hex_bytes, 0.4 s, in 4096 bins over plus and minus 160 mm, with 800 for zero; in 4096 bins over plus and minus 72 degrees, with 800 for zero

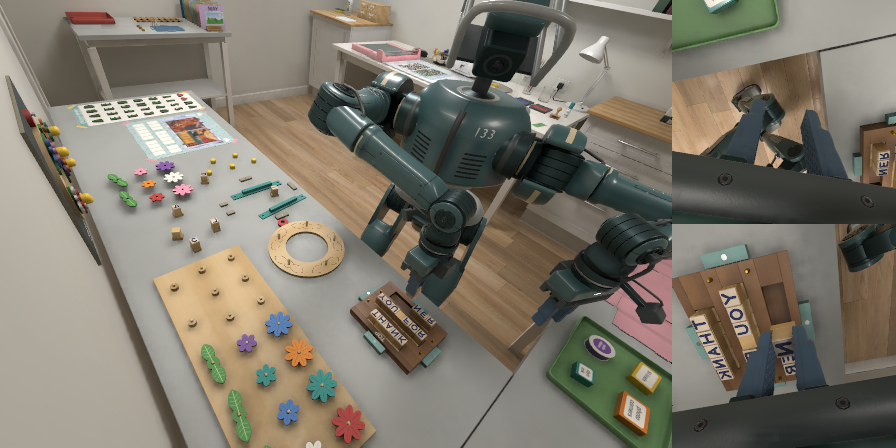R 236 510 401, 0 100 0, 76 0 65, 17. L 472 471 321, 0 100 -1, -97 0 -26, 34. Base. Camera 598, 9 66 74, 99 -13 0

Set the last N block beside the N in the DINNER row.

800800800800800800E8A800800800800800800B108038507FA
